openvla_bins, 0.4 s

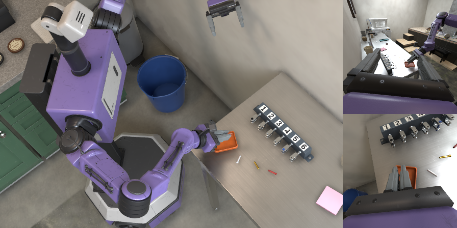R 203 80 1813, 79 -7 61, 43 77 -47, 8. L 201 -311 1737, 17 89 -41, -94 27 21, 94. Camera 2558, -14 -46 -88

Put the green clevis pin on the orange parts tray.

121 137 137 128 128 128 18 128 128 128 128 128 128 255
